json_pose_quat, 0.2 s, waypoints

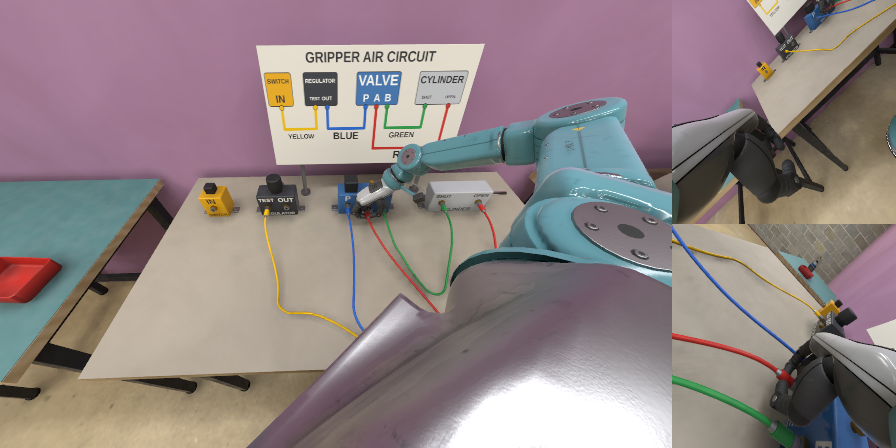R 400 -443 891, 1 -1 -100, 64 77 0, 0, tips 18 36 105, 19 57 106, 7 45 63. L 329 371 979, 0 0 -100, -73 68 0, 9, tips 18 -30 106, 18 -65 107, 7 -43 74. Base. Head -42 49. Camera 110 -52 1406, 49 -44 -75, -67 -74 0
{"right": {"position": [0.400, -0.443, 0.891], "rotation": [0.007, 0.338, 0.941, -0.003], "gripper": 0.000, "thumb": [0.018, 0.036, 0.105], "index": [0.019, 0.057, 0.106], "middle": [0.007, 0.045, 0.063]}, "left": {"position": [0.329, 0.371, 0.979], "rotation": [0.002, 0.399, -0.917, 0.000], "gripper": 0.009, "thumb": [0.018, -0.030, 0.106], "index": [0.018, -0.065, 0.107], "middle": [0.007, -0.043, 0.074]}, "base": [0.000, 0.000, 0.000], "head": [-0.733, 0.851]}

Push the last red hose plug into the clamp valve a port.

{"right": {"position": [0.411, -0.451, 0.892], "rotation": [0.007, 0.340, 0.940, -0.003], "thumb": [0.019, 0.051, 0.097], "index": [0.022, 0.041, 0.095]}, "left": {"position": [0.330, 0.371, 0.979], "rotation": [0.005, 0.398, -0.917, 0.001], "gripper": 0.010, "thumb": [0.018, -0.029, 0.106], "index": [0.018, -0.064, 0.107], "middle": [0.007, -0.043, 0.073]}}
